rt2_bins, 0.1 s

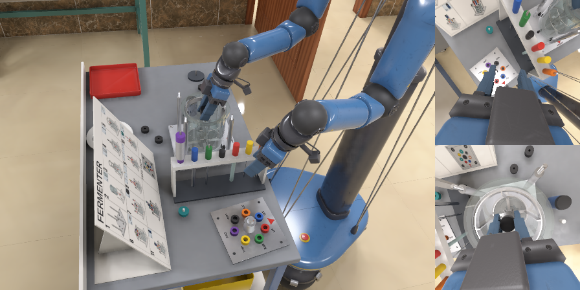R 542 2 147, 37 0 -93, -1 -100 -1, 30. L 475 300 224, 33 -27 -91, -64 -77 0, 50. Base. Camera 772 900 959, -21 -66 -72, -97 23 7

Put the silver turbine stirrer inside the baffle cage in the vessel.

0 128 128 128 128 128 128 134 128 128 128 128 128 128 119 128 128 128
